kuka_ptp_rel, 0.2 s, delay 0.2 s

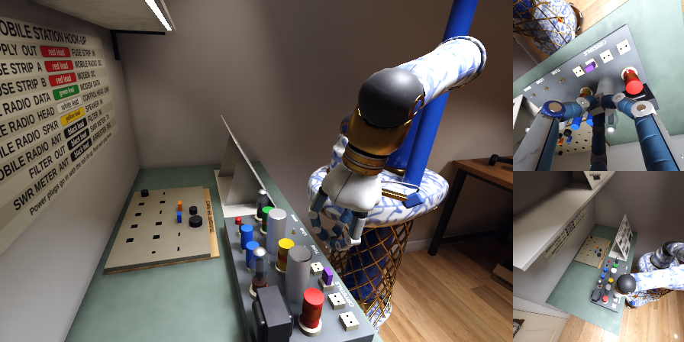R joints -82 51 -69 83 37 79 -3, 450 304 208, 3 -18 -98, 96 26 -2, 9, tips 0 -13 146, 12 7 145, -10 7 146. Torso joints 577. Base. Camera 756 566 497, -45 -80 -40, -88 48 3

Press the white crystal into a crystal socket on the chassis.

PTP_REL {A1 0.19, A2 2.57, A3 1.75, A4 2.20, A5 2.67, A6 -3.75, A7 -0.93}
GRIP(7.8)
SET_torso({t1 1.2})
